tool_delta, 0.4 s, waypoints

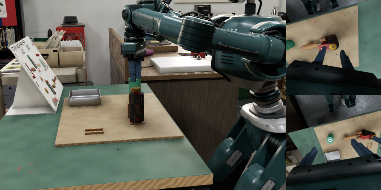R 13 136 1423, 0 100 0, 15 0 -99, 110. L -28 253 1177, 1 100 0, -30 1 -95, 45. Base. Camera 427, 0 26 97, 100 1 0

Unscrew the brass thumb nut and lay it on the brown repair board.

R500500500 L501498538500500500491 B500500500
